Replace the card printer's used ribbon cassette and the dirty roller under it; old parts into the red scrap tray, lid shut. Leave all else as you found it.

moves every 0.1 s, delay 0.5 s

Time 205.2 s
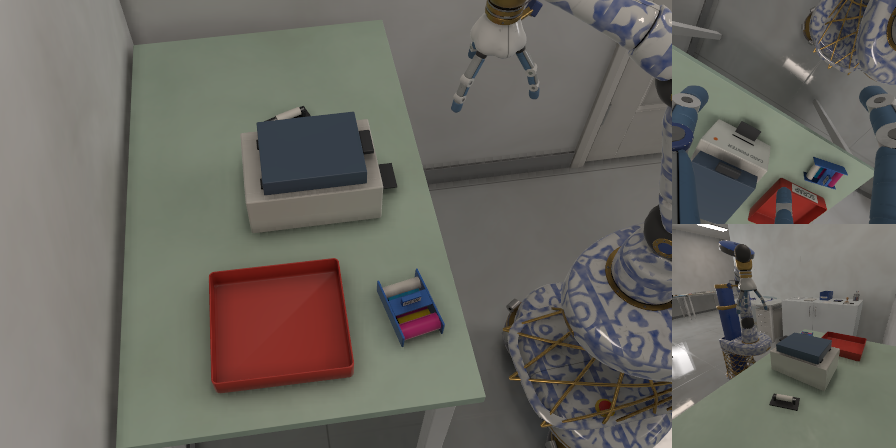C555 R564722480499600500521500402142t500418647i571541647m429541647e632691446

hold
R500497500
R500491500e500492500
R500484500e500483500
R500478500e499479500
R500475500e498480501
R500477500e499480501
R500480500e500480500
R500481500e500480500
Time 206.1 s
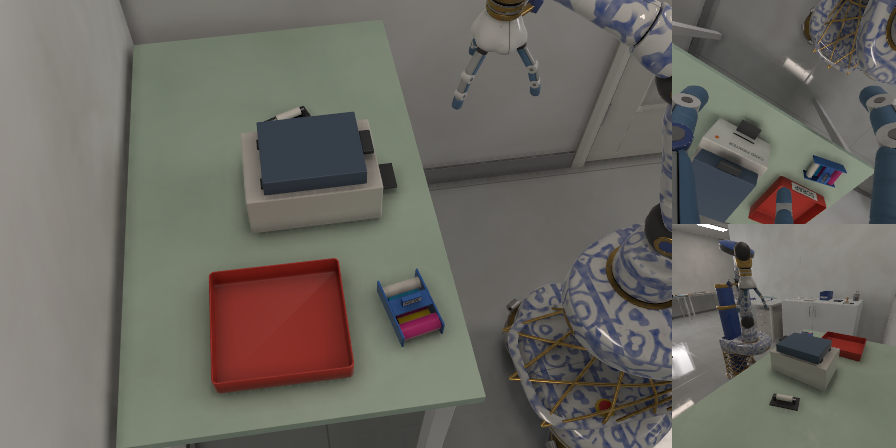C555 R564718479499600500521500402142t500418647i571541647m429541647e632687446

R500480500e500480500
R500480500e500480500
R500483500e502480499
R500489500e503482498
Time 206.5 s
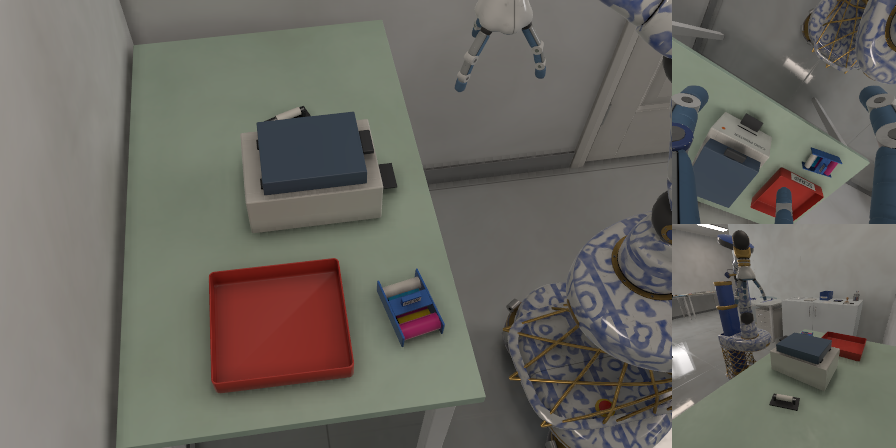C555 R564709479499600500521500402142t500418647i571541647m429541647e631680447

hold
hold
hold
hold
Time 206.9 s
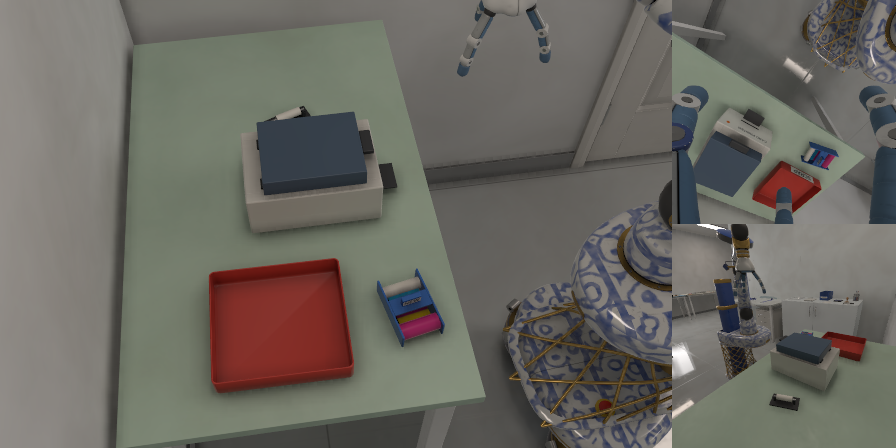C555 R564699479499600500521500402142t500418647i571541647m429541647e631669447

hold
B503498500
B510494500
B519489500
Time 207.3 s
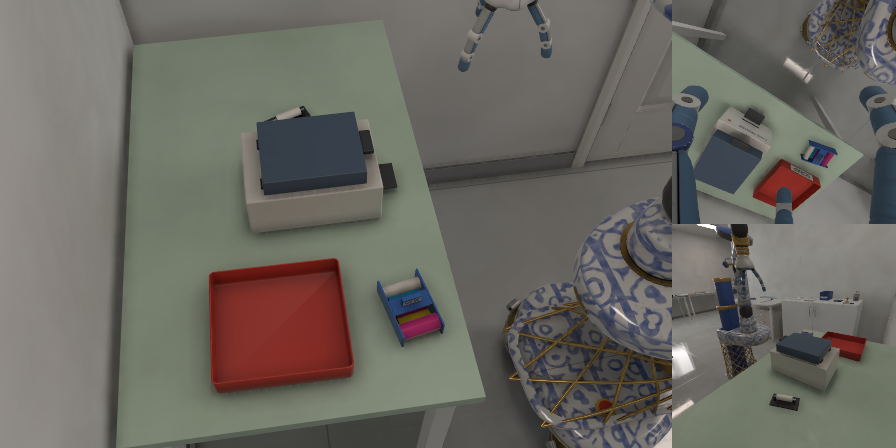C555 R564698479499600500521500402142t500418647i571541647m429541647e632667446

B527485500
B533481500
B538478500
B541476500
B543476500
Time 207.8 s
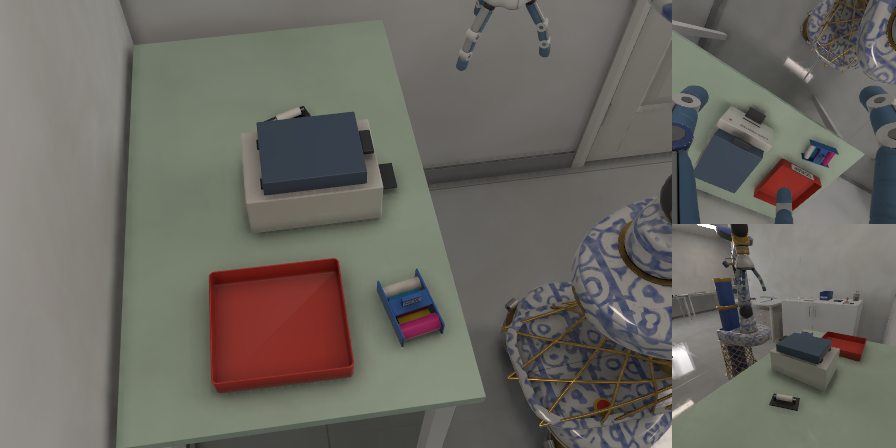C555 R561698480499600500521500402142t500418647i571541647m429541647e627667448

B543476500
B541476500
B538478500
B533482500
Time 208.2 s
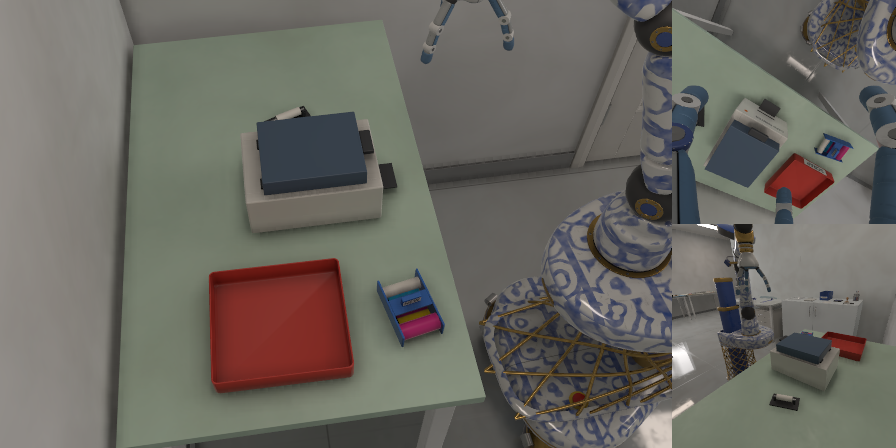C555 R546698485499600500521500402142t500418647i571541647m429541647e614667452

B526486500
B518489500
B510494500
hold
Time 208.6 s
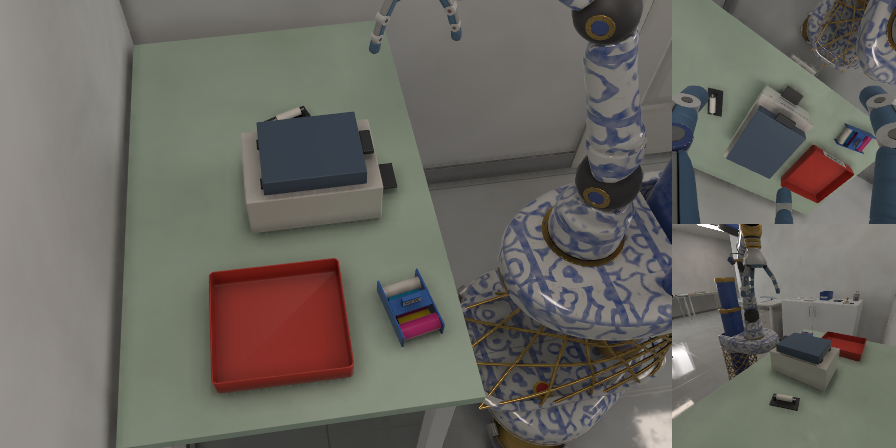C555 R523698493499600500521500402142t500418647i571541647m429541647e589667460

hold
hold
hold
hold
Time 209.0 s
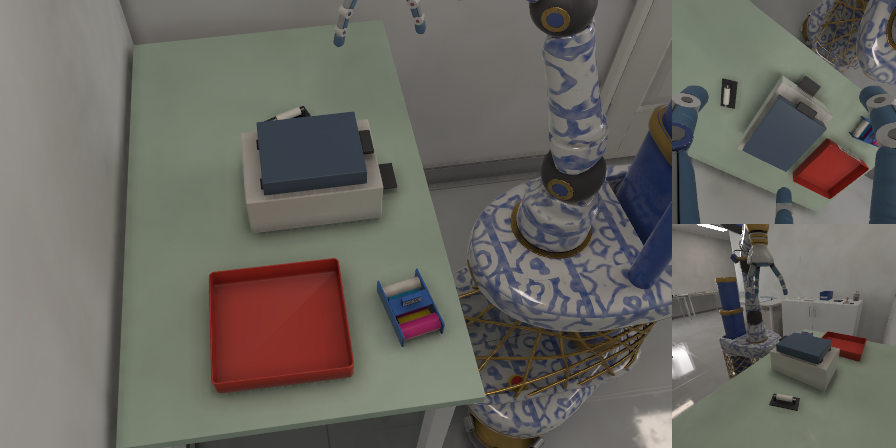C555 R512698496499600500521500402142t500418647i571541647m429541647e580667463

hold
R500508497498505500500t500505500i496498500m504498500
R501517494495512499500t500510500i491495500m509495500
R502528490492521499500t500511500i490494500m510494500
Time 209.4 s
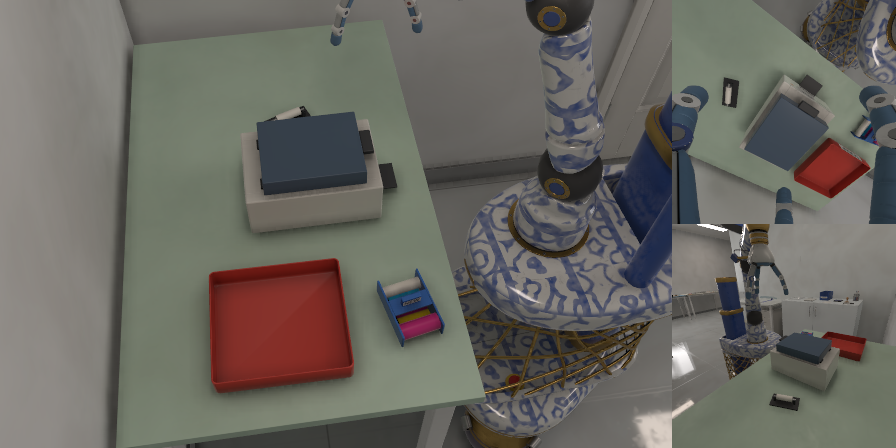C555 R511698496499600500521500402142t500418647i571541647m429541647e579667463

R502538487489528500500t500510500i491495500m509495500
R503542485488530501500t500507500i491495500m509495500
R503541485488531502500t500506500i491495500m509495500
R503538484488531504500t500505500i491495500m509495500
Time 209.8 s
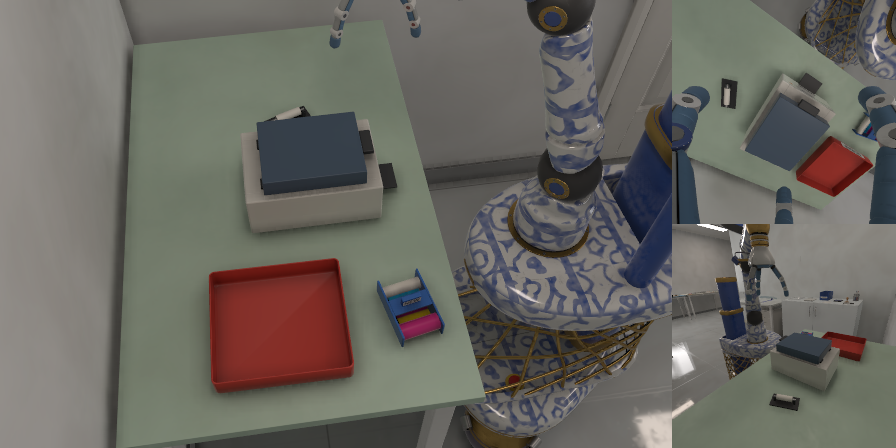C555 R511702495499600496512497401137t500423647i566538647m434538647e580667462

R503535485488531506500t500506500i491495500m509495500
R504531485489532507500t500507500i491494500m509494500
R504528485491531508500t500508500i491494500m509494500
R504524485492531510500t500508500i496498500m504498500
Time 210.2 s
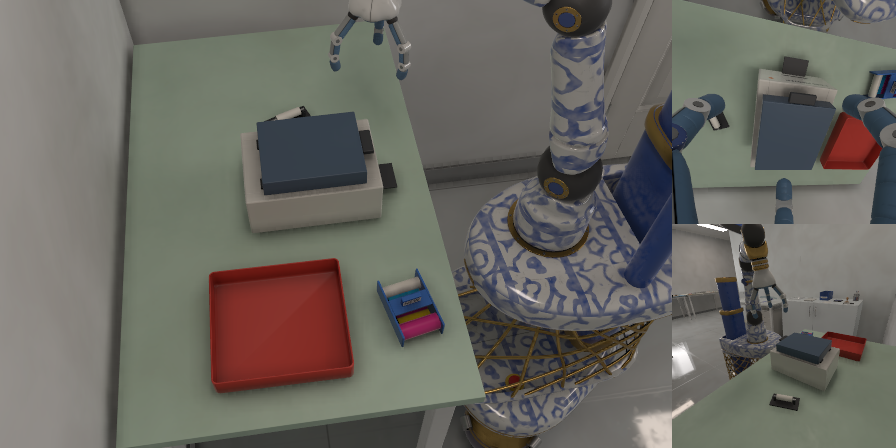C555 R512720488493598480468479408112t500435647i555532647m445532647e587665459

R504521485493531511500t500508500i496498500m504498500
R504518485494530511500t500508500i497498500m503498500
R503514485495529510500t500498500i499499500m501499500
R503509489497523508500t500506499i488493498m513493498
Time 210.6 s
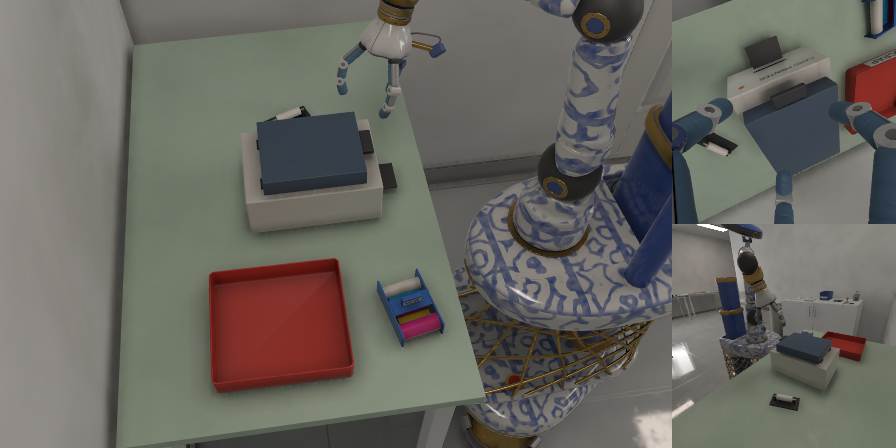C555 R513733482474592473436462433093t500441647i545526647m455526647e594663454

R502506493499515506500t500502500i499499500m502499500
R501503497500507503500t500505500
Rt500502500e500501495
hold
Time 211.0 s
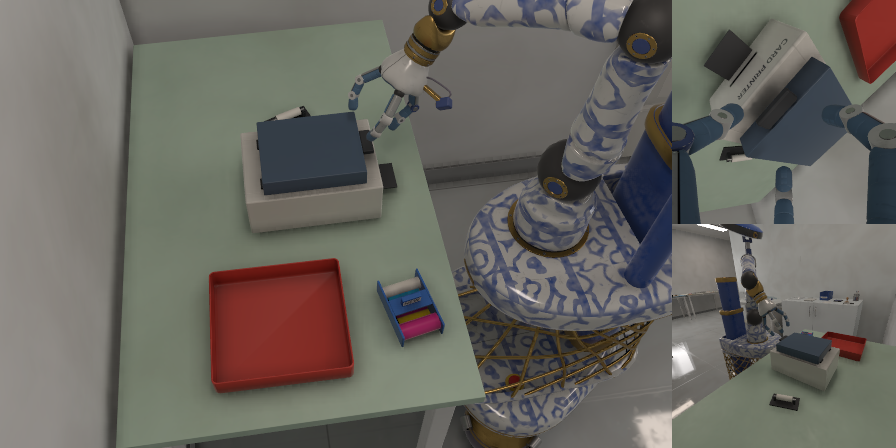C555 R513742475445582484421443478079t500451647i540523647m459523647e611664440

hold
hold
hold
R496503500499500503500
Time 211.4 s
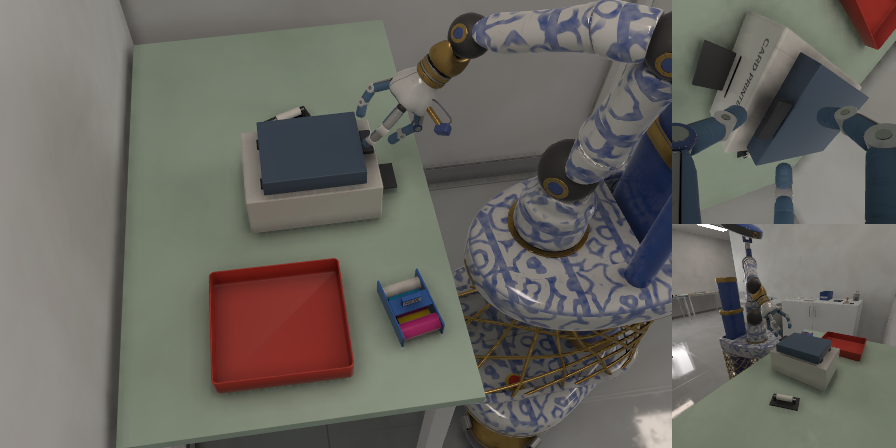C555 R514744473439579492422438490072t500454647i538521647m463521647e616665436

R492506500499500506500
R489509501499499508500
R487510501499499509500
R487508501499500506500
R488504499499500503500
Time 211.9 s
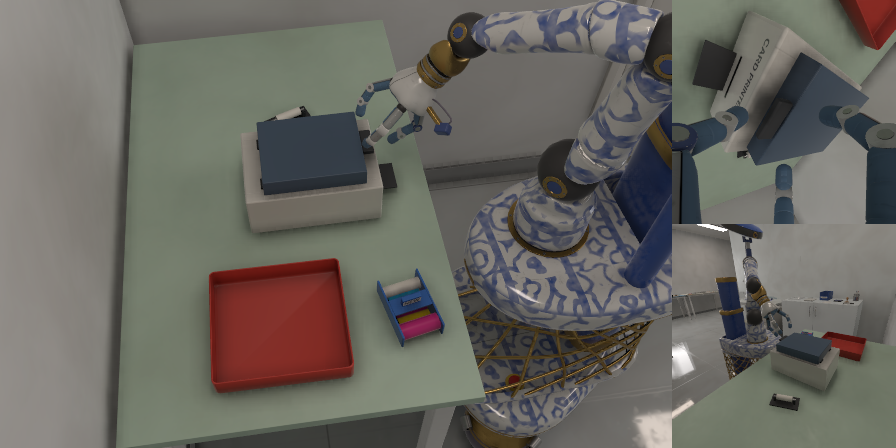C555 R514744473439579492422438490073t500455647i539522647m462522647e615665435

R489501498
R490499499
R494496500
R498491500
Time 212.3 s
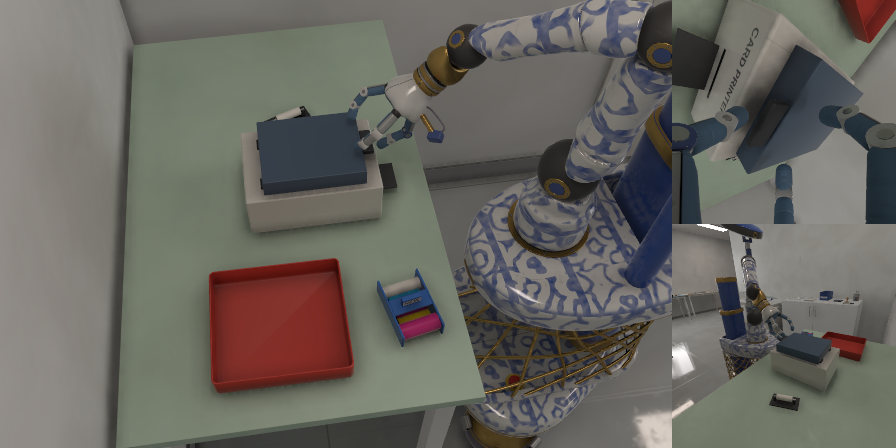C555 R508748473430571490430429490073t500455647i539522647m462522647e612664442

R499486500
R497480500t500507500
R494466499t500513499
R489457498t500506500
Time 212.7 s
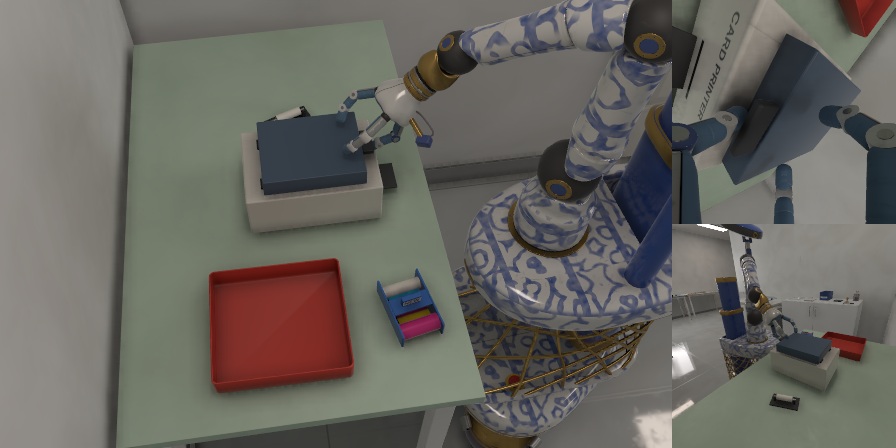C555 R504748473429570490431428491074t500454647i539522647m462522647e609663444

R482453497t500503499
R477453497
R471456496501500500500
R466459496
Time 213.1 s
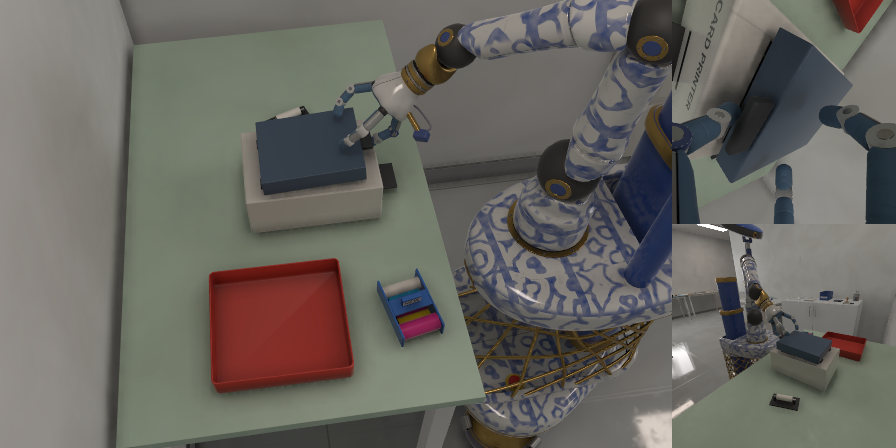C555 R503743473428569490432428491076t500451647i539522647m462522647e611664442

R461463495
R457467494
R453473493
R451478493500501501500
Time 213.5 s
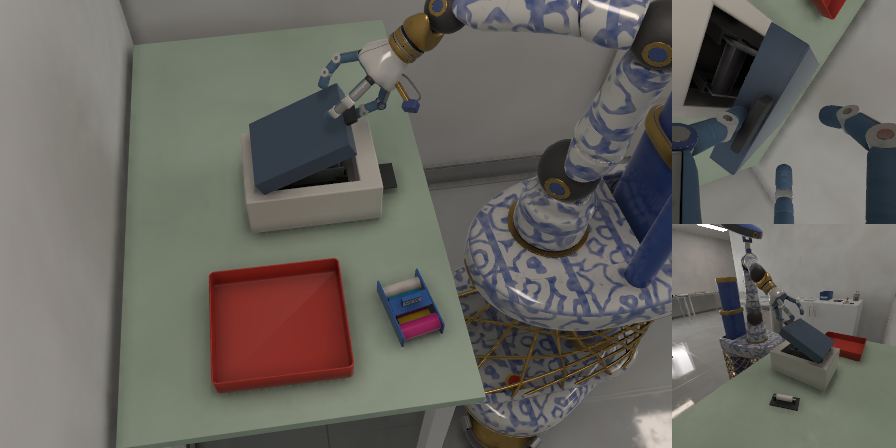C555 R495723472429570490431428491073t500455647i539522647m462522647e611664441

R449484492
R449490492t500502500
R459495494
R472498496
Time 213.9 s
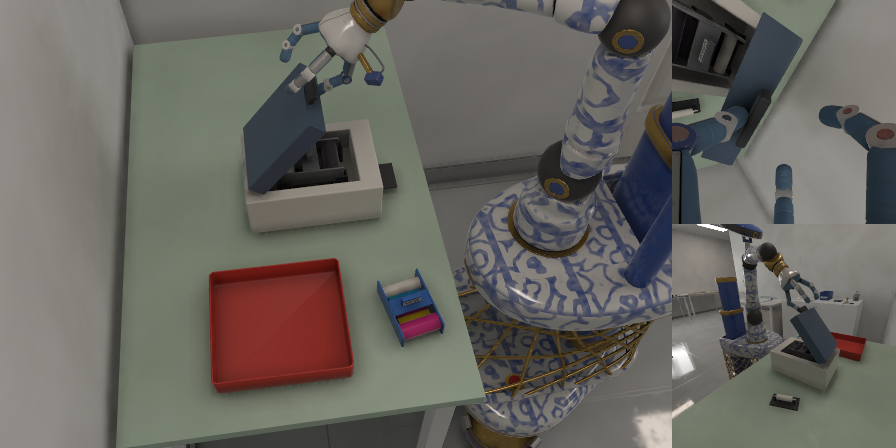C555 R476705469429570490431429490073t500455646i539522647m462522647e595663450

R487498497
R496499499
hold
hold
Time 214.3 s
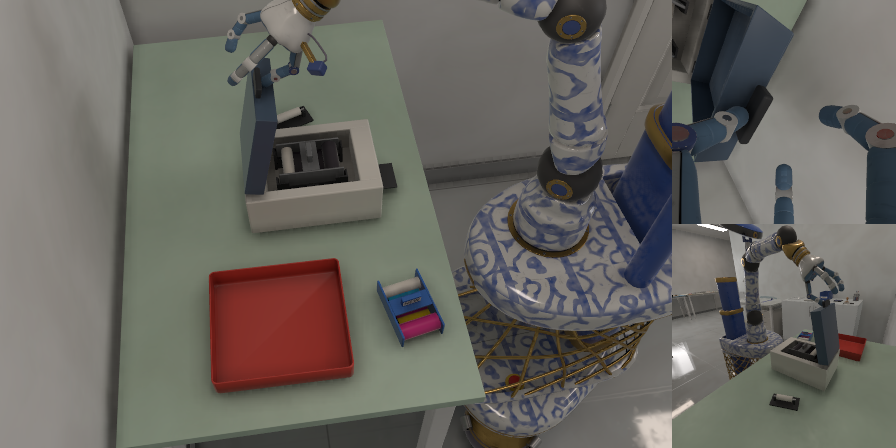C555 R456699467430571490430429490073t500455646i539522647m462522647e580666458

R510500502500500499500
R520500503500500497500t500501500i497499499m503498499
R528500505501500492500t500499500i492496499m508496499
R531502505502500485500i489494500m511494500
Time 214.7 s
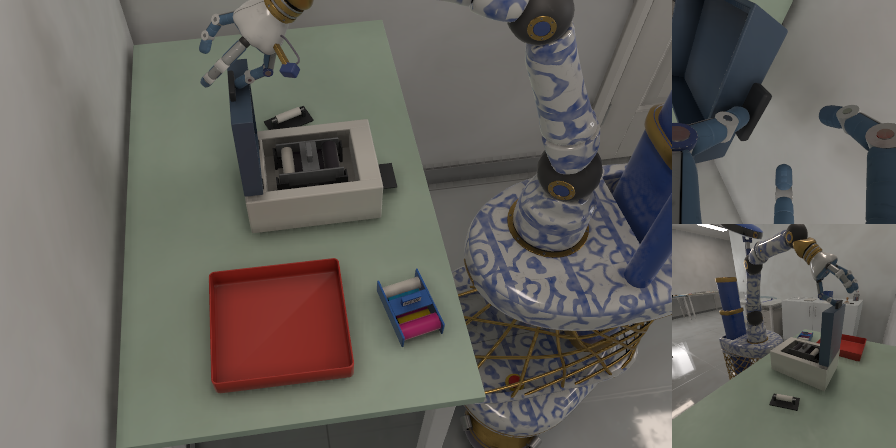C555 R448699465429570490431428490073t500456646i539522647m462522647e572669460

R530504505503500482500i490494500m510494500
R527508505503500481500i490494500m510494500
R525513504503500481500t500503500i497499499m503498499
R524518504503500481500t500514498i487493495m513493495e488505506
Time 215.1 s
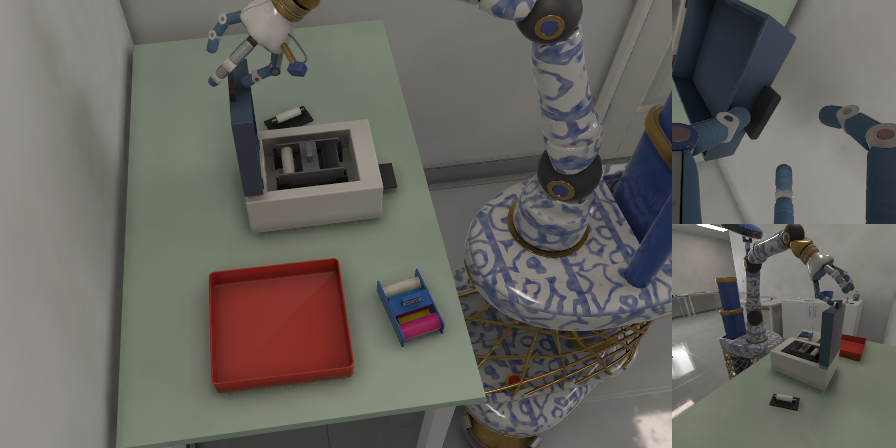C555 R455699466431572490429431490070t500457646i538522647m463521647e577667459

R522525503503500481500t500504500i497498500m503498500e487505507
R519533504503500481500t500506500
R515541502503500482500t500507501i501501502
R511548502502500484500t500511501i500500501
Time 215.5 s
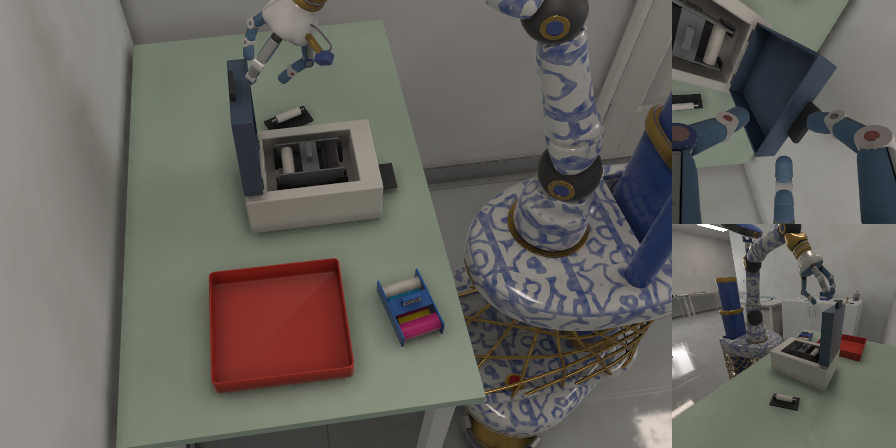C555 R466701468449586493415449488054t500456646i527515647m474515647e576667459

R507551501502500487500t500506500i498499500m502499500
R504549501502500489500t500511496i484490493m516491493
R502538500501500492500t500502500i500500501m500500501
R501526500501500495500t500505499i496497498m504498498
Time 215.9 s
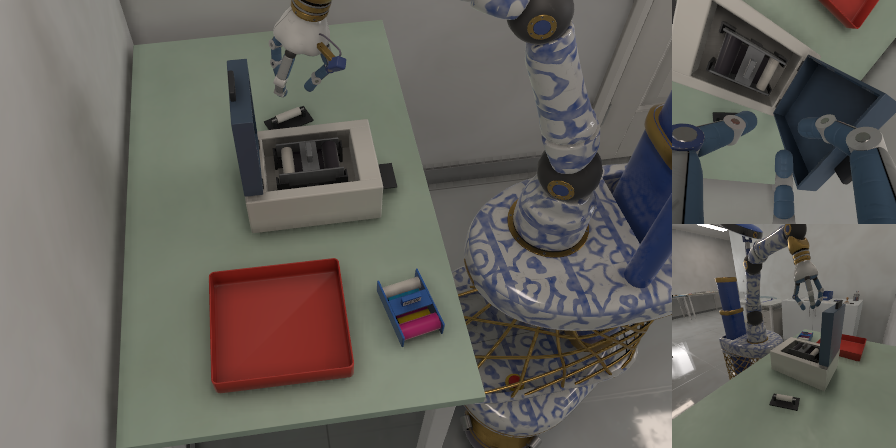C555 R478715469478597497403478486040t500464646i522512646m479512646e570670461

R501513500t500498502i508505503m492505503
hold
hold
R500499500
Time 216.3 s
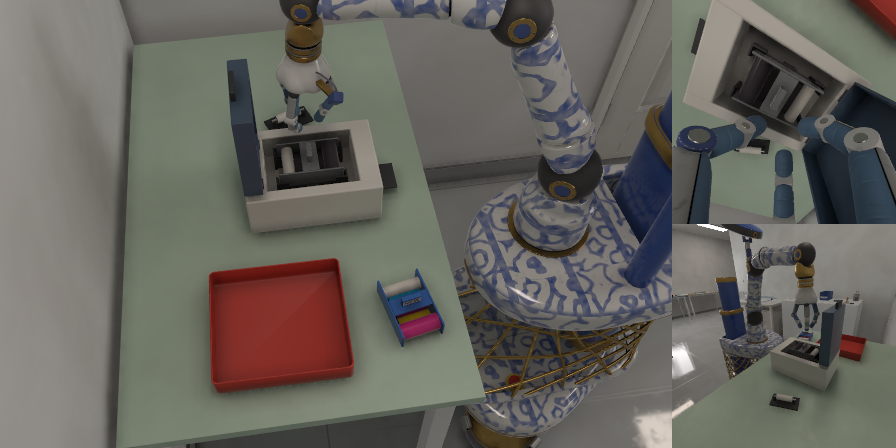C555 R481735470495600499401495486028t500474646i518510645m483510645e565672462

R500500500t500502500i498499500m502499500
R499506499t500505500i496498500m504498500
R499514499
R499521499t500504500i496498500m503498500
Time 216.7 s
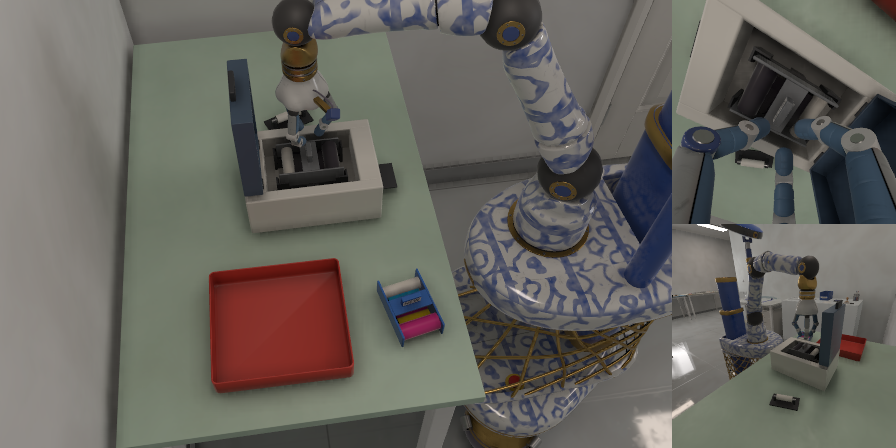C555 R481742470500600500401500486028t500476646i519511646m481511646e562674463

R499524499t500506498i493496497m507496497
R499520499t500501500i499499500m501499500
R500513499t500504499i495497498m505497498
R500506500t500505498i495497498m505497498
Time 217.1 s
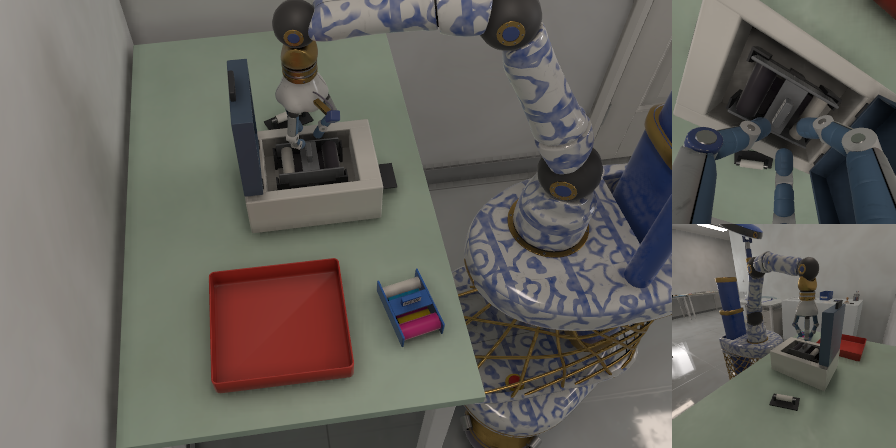C555 R481744470500600500401500486026t500479646i518511646m482511646e562674463

R499502500t500507498i493496497m507496497
R499501500t500507497i493496497m506496497
Rt500508497i494496497m506496497
Rt500510496i495495497m506495497
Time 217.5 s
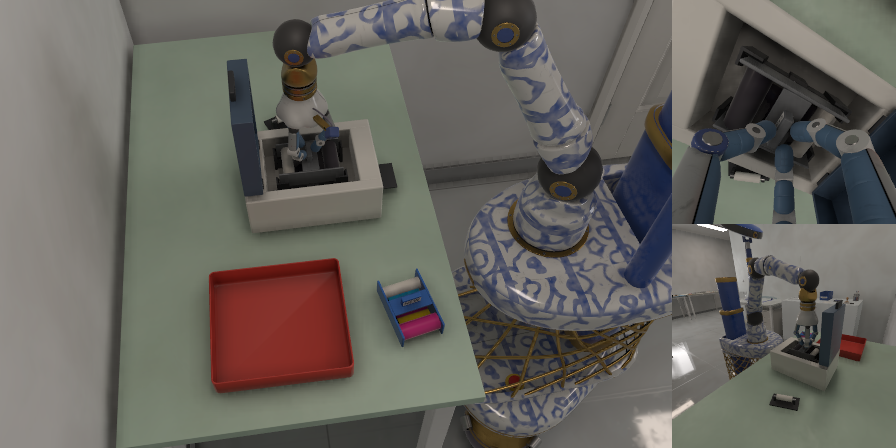C555 R481753469500600500401500486017t500482646i514508645m486508645e561675463

Ri495494497m506494497
R500499500t500511494i495494496m506494496
R500492500t500512494i494493496m506493496
R500483499t500513494i493492495m507492495
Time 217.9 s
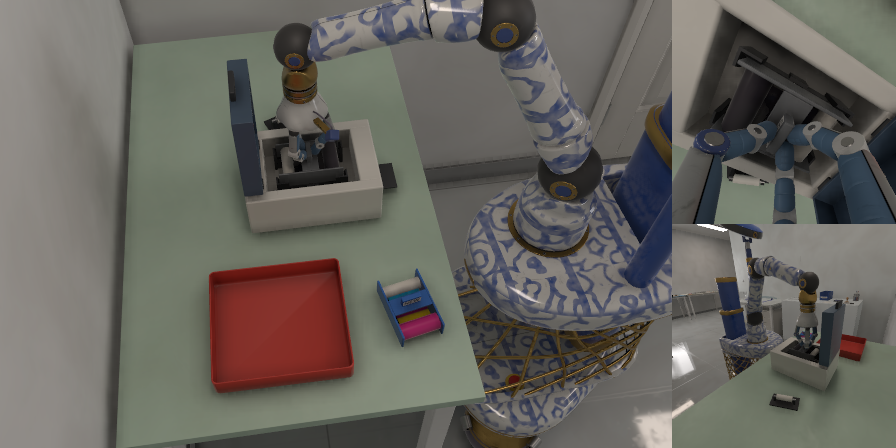C555 R481754469500600500401500486008t500484646i508506643m492506643e560675463

R500472497t500514493i492491494m508491494
R502466494t500515493i491490493m509490493
R505473483t500516492i491489493m509489493
R508483470500501500500t500517491i490489492m510489492
R508494459t500518490i490488491m510488491
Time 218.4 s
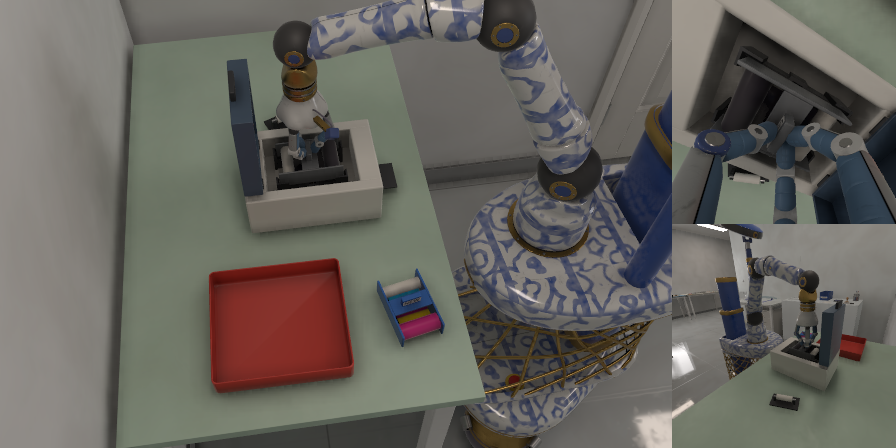C555 R481751469500600500401500486007t500485646i507506644m493506644e561674463

R507501453t500519490i489487491m511487491
R501505450t500519489i488487490m512486490
R495505450t500520488i488486489m512486489
R490507451t500521487i487485488m513485488
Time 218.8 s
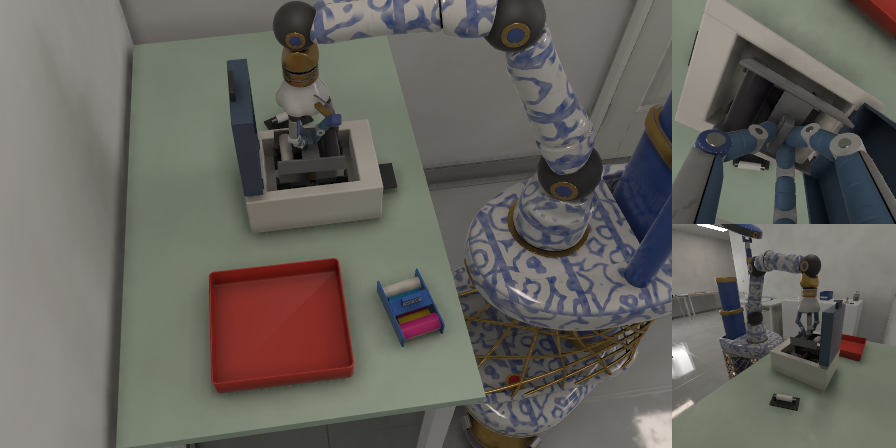C555 R482740464500600500401500487006t500485646i507506643m493506643e563673461

R487510453
R488517455t500521488
R491524457e480513488
R494528460e482513488
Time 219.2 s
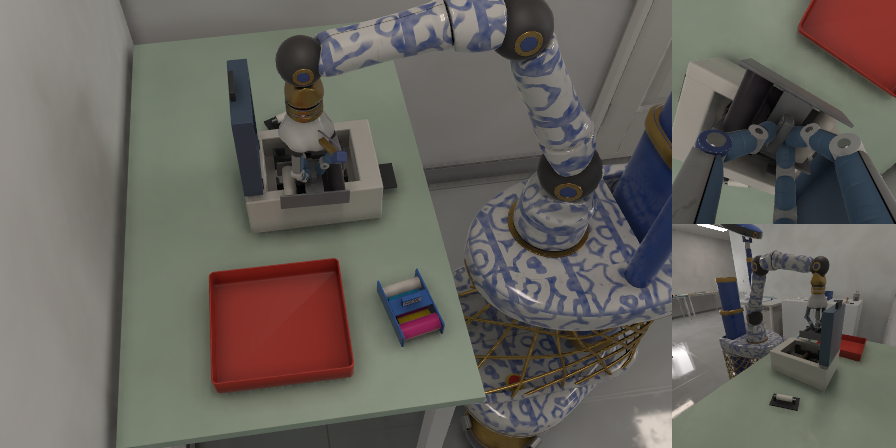C555 R483741442500600500401500487005t500485646i506505643m494505643e565671455

R496530464e484512487
R498525472
R499517482i488485489m512484488
R500508492
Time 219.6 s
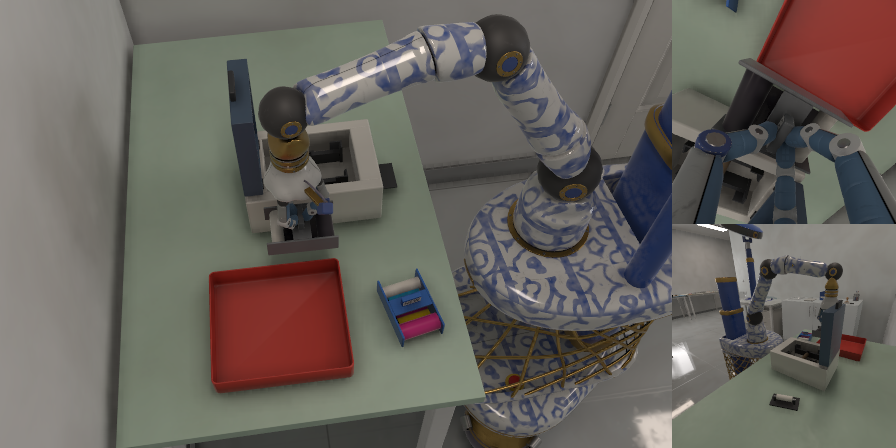C555 R478749419500600500401500487005t500485646i506505643m494505643e554678447

hold
R500499500500501500500i489484489m511484489
hold
hold
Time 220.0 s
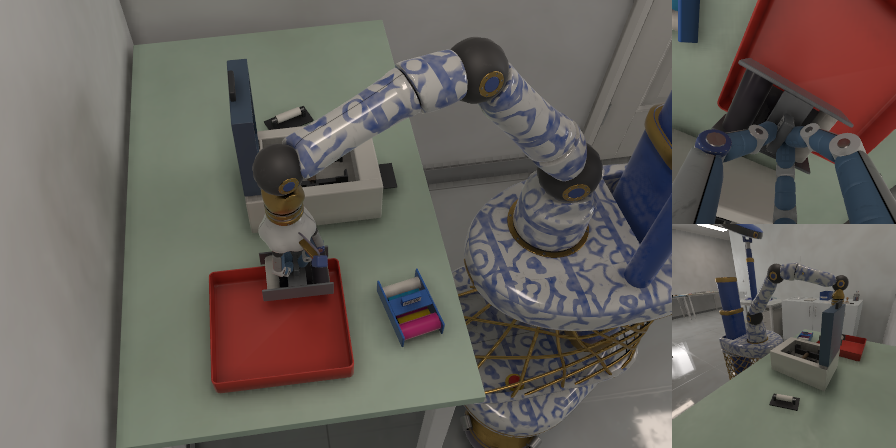C555 R476760407500600500401500487005t500485646i506505643m494505643e548682442

R501508501
R501517501i490484490m510484490
R500523501
R500525500
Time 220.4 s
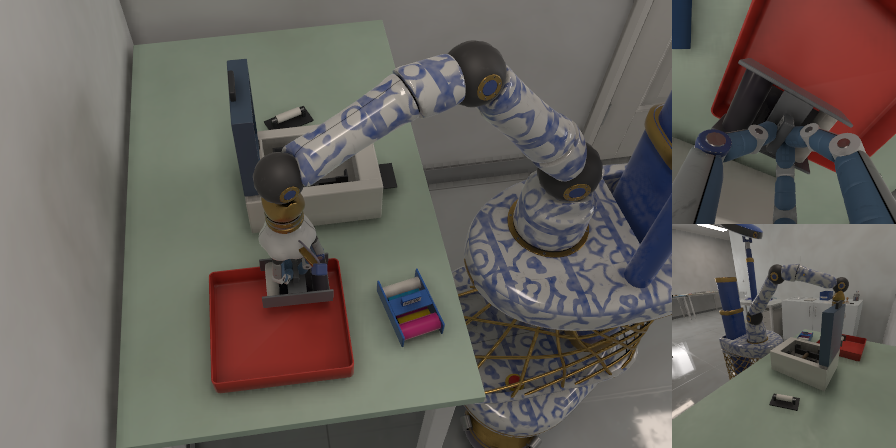C555 R476760406500600500401500488005t500485646i506505643m494505643e548682442

R500519500
R500511500i491484490m509484490
R500504500
Ri492484491m508484490
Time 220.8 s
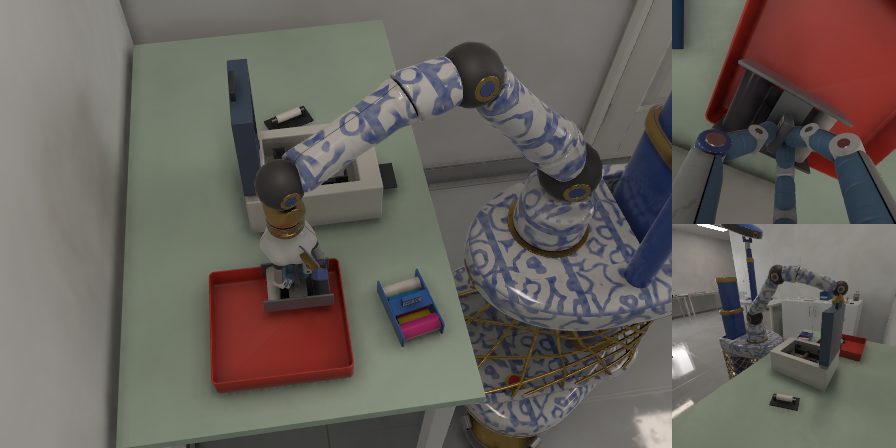C555 R476767406500600500401500488005t500485646i506505643m494505643e547683442

hold
hold
Rt500511494i495494496m505494496
Rt500501500i499500500m501500500
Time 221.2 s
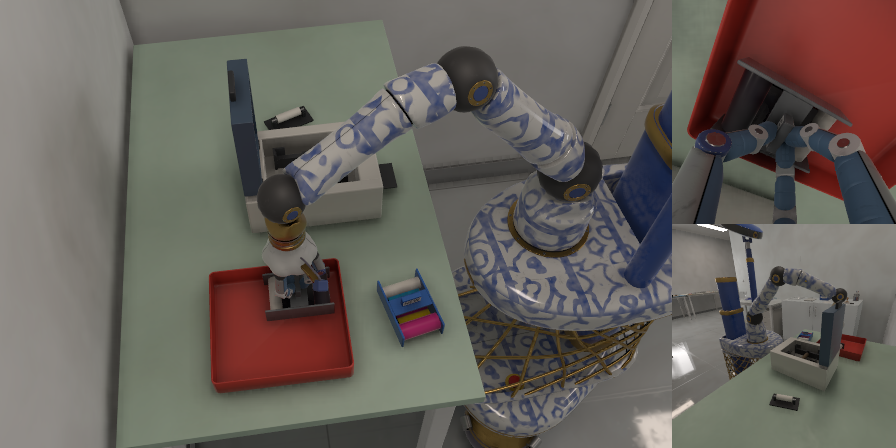C555 R476773406500600500401500488006t500484646i507506643m493506644e545685441

R500500500t500499500i501500500m499500500
R500499500t500498500i502500500m498500500
Ri502500500m498500500
R501497501t500501500i500499500m500499500
R501491501t500496499i506503500m494502500
R500482501500500501500t500495500i510504502m490504502
R501471506500500503500t500494500i510504502m490504502
R504463513499499505500t500499501
R507462523499499507500i503501501
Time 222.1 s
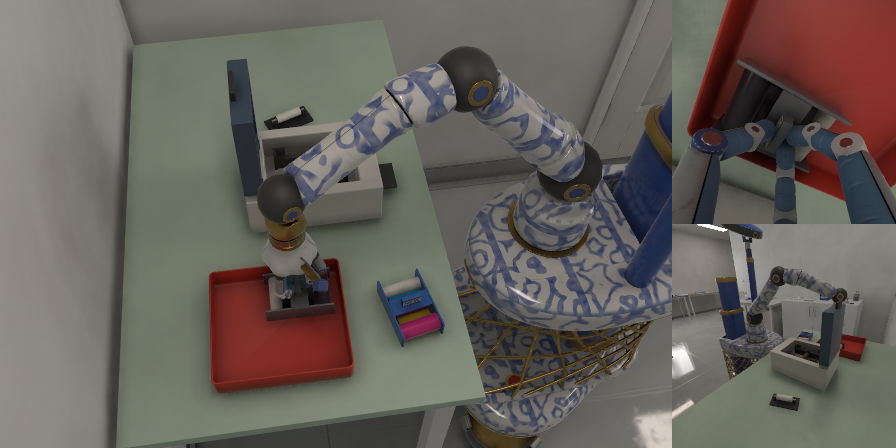C555 R476773406500600500401500488010t500482646i508507644m492507644e545685441

R509468533499500508500m499501501
R512479541499500507500
R513490547499500506500
R512497549499500506500
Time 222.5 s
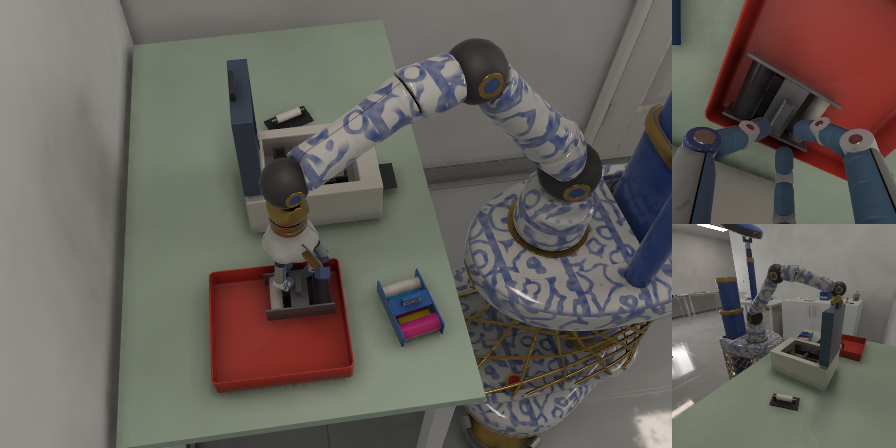C555 R477763408497600500401497488026t500477646i517510645m483510645e549682442

R511498550499500506500
R508498550499500506500
R505498550500499506500
R503499550500499506500
